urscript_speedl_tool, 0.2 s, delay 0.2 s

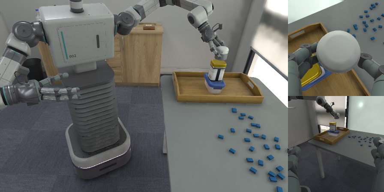R -249 316 539, 85 7 53, 53 -2 -85, 126, tips 0 -75 146, 12 74 147, -12 74 147. L 411 360 943, 58 70 -42, -59 0 -81, 54, tips 0 39 145, 12 -31 146, -12 -33 147. Camera 1383, 0 56 83, 100 -1 0

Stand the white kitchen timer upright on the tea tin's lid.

speedl(in_tool([0.000, 0.000, 0.000, 0.00, 0.00, 0.00]), a=5) # right
rq_move(0) # right
set_thumb([0.000, 0.000, 0.000]) # right
set_index([0.000, 0.000, 0.000]) # right
set_middle([0.000, 0.000, 0.000]) # right
speedl(in_tool([-0.056, -0.148, 0.009, 0.07, 0.00, -0.09]), a=5) # left
rq_move(175) # left
set_thumb([0.000, 0.000, 0.000]) # left
set_index([0.000, 0.000, 0.000]) # left
set_middle([0.000, 0.000, 0.000]) # left
